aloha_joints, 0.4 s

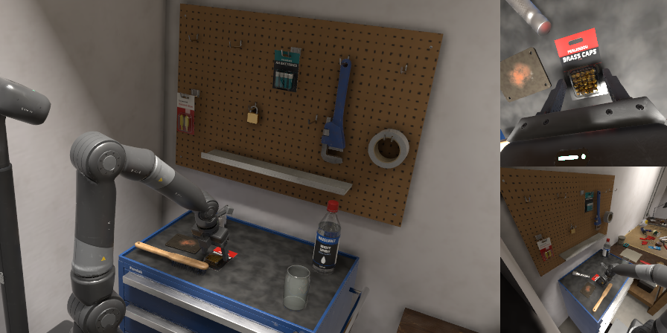R joints 20 -3 2 132 12 30 -26, 472 -109 33, 38 -1 -93, -1 -100 1, 70. Camera -724 -776 871, 84 40 -36, 46 -89 8
[0.343, -0.049, 0.036, 2.305, 0.212, 0.521, -0.461, 0.64]

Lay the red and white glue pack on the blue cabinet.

[0.308, -0.098, 0.104, 2.130, 0.106, 0.726, -0.260, 0.61]
